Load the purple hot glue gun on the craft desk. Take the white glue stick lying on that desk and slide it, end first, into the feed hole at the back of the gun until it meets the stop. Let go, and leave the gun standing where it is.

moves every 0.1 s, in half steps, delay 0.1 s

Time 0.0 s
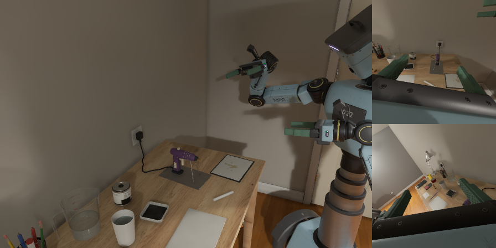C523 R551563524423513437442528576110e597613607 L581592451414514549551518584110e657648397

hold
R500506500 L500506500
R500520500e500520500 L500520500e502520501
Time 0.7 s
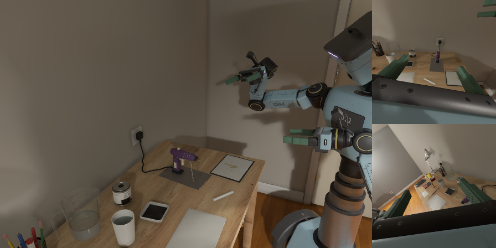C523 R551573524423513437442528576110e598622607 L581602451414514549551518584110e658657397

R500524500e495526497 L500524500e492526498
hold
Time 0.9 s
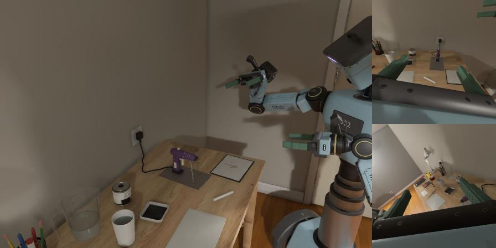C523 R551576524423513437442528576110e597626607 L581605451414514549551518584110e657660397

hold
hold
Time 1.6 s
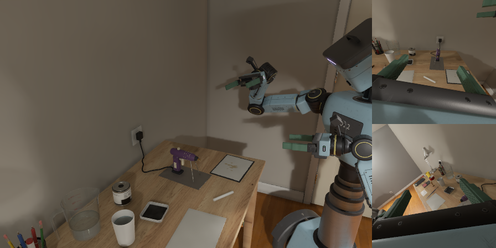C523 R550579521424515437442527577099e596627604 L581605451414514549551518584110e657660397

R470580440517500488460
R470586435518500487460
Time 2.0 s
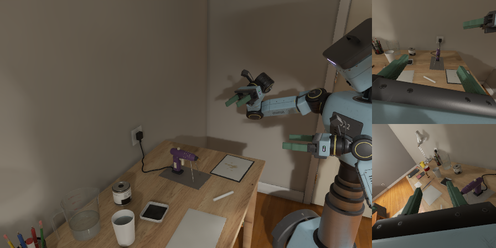C523 R543597508426530440445523580041e590632593 L581605451414514549551518584110e657660397

R472586436522500484500
R472586436522500484500
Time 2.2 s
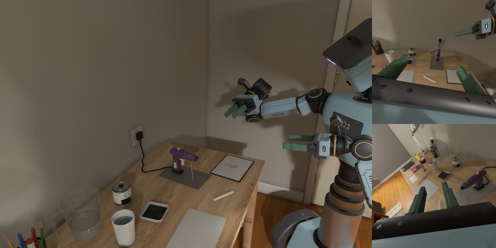C523 R540606501428540443446520582036e587634587 L581605451414514549551518584110e657660397

R473588439522500482500
R474590440522500482500
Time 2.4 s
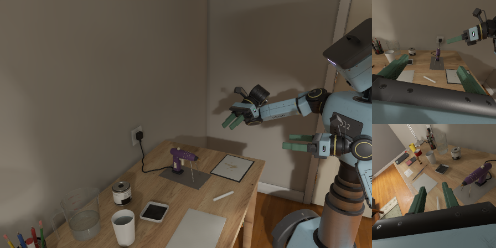C523 R537615494431549447447517583036e585635580 L581605451414514549551518584110e657660397

R473590442522500482500
R474590444521500481500
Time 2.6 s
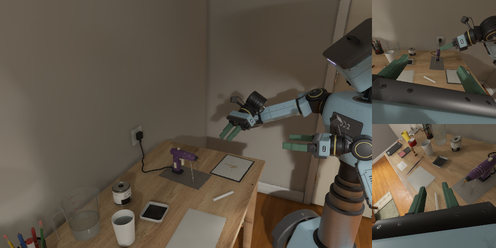C523 R534625488435558451448513585036e584636573 L581605451414514549551518584110e657660397

R477592448521500481500
R480596452522500484500
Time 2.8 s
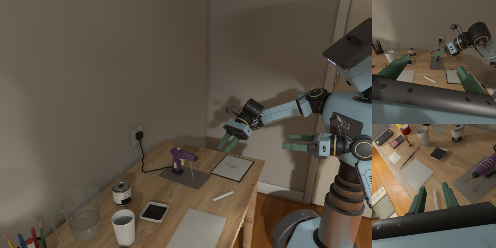C523 R531635482439566456449510585036e583637566 L581605451414514549551518584110e657660397

R480598456521500486500
R483596462516500486500
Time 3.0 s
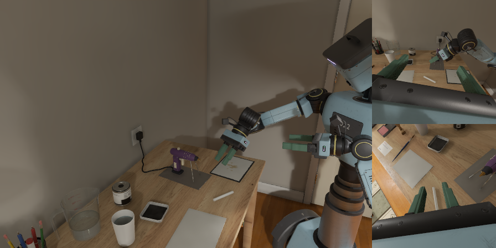C523 R529646476443573462449506586036e582638560 L581605451414514549551518584110e657660397

R486590466515500488500
R488580474512500490500
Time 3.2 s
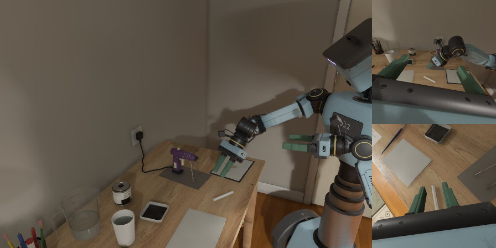C523 R527656472447578466450503586036e583639554 L581605451414514549551518584110e657660397

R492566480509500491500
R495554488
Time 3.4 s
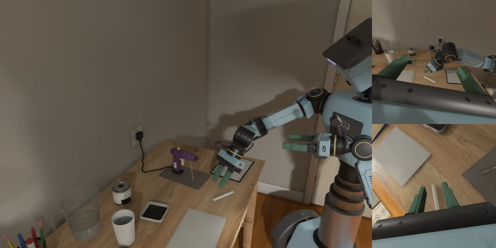C523 R525665470450581470450501586036e584640551 L581605451414514549551518584110e657660397

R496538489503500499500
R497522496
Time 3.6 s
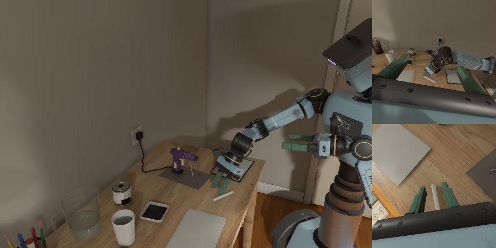C523 R525669468451582471450500586036e584641550 L581605451414514549551518584110e657660397

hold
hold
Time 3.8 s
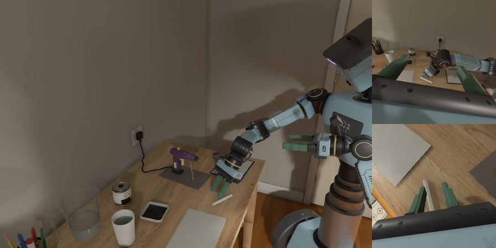C523 R525672468451583472450500586036e584642549 L581605451414514549551518584110e657660397

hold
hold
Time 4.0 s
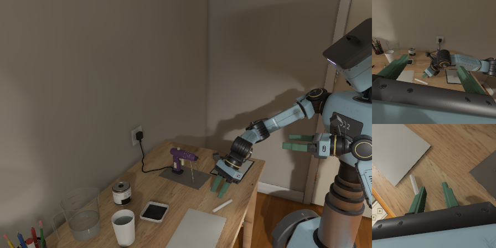C523 R525672468451583472450500586036e584642549 L581605451414514549551518584110e657660397

R497498474500494500500
R494496450500488500500
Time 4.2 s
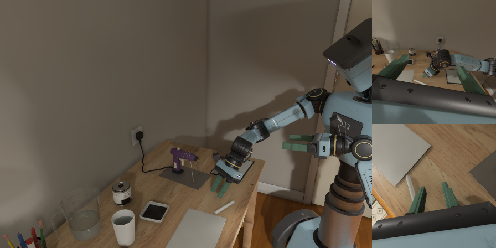C523 R525672468451583472450500586036e584642549 L581605451414514549551518584110e657660397

R494494441500486500500
R494494445498486499500
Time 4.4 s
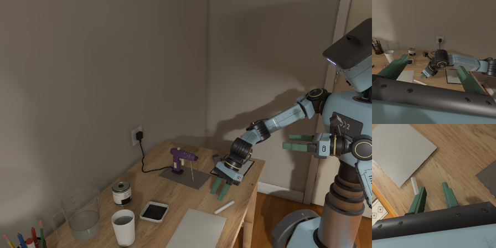C523 R524671461453583469445500583036e584639542 L581605451414514549551518584110e657660397

R494496454498488499500
R496496464500492500500
